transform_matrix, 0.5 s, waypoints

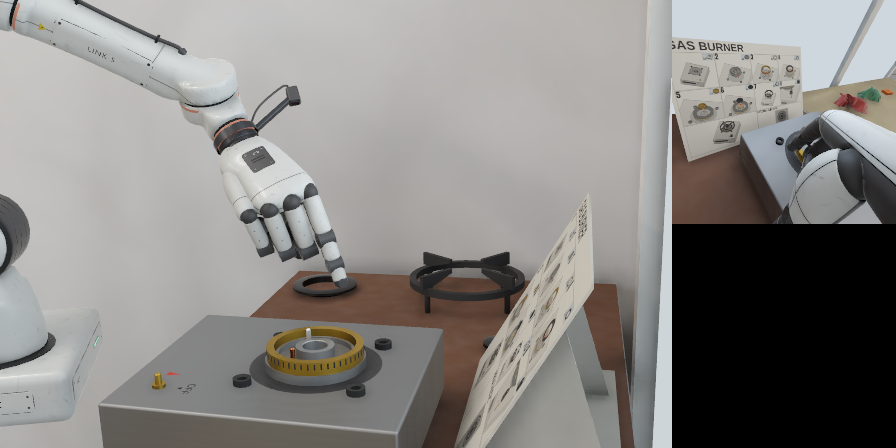R 545 -114 184, 32 9 -94, 27 -96 0, 96, tips 21 -13 176, 21 146 177, 9 62 105, -14 57 94, -30 55 85. Base. Camera 456 -1240 514, 10 97 -24, 99 -11 -4
matrix: 0.910 0.265 0.319 0.545 0.251 -0.964 0.087 -0.114 0.330 0.001 -0.944 0.184; gripper: 0.096; thumb: 0.021 -0.013 0.176; index: 0.021 0.146 0.177; middle: 0.009 0.062 0.105; ring: -0.014 0.057 0.094; little: -0.030 0.055 0.085
base: 0.000 0.000 0.000

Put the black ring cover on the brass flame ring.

matrix: 0.694 0.709 0.125 0.568 0.697 -0.705 0.131 0.074 0.181 -0.004 -0.984 0.153; gripper: 0.095
